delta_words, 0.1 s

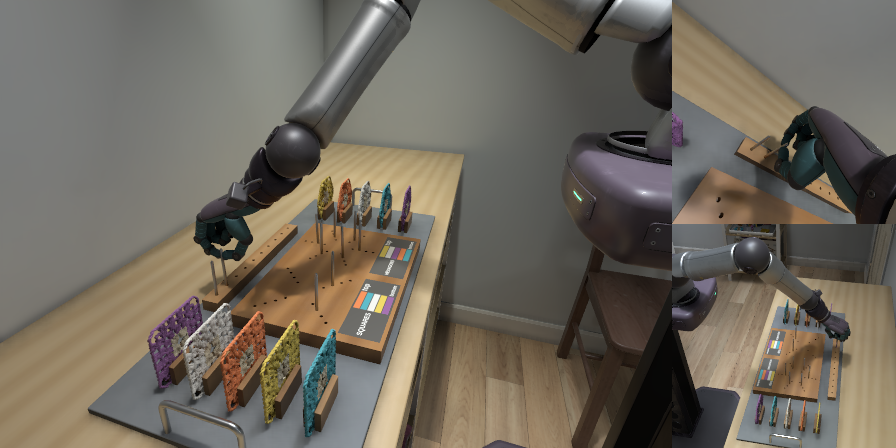R -190 343 583, -9 100 3, -94 -10 34, 0, tips 18 37 105, 20 53 107, 7 44 71, -10 40 63, -21 39 57. Base. Camera 421, 0 43 90, 100 0 0

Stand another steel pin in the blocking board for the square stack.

R right 1 up 22t500503498i500497498m500500498r500500498l500500498 B500500500
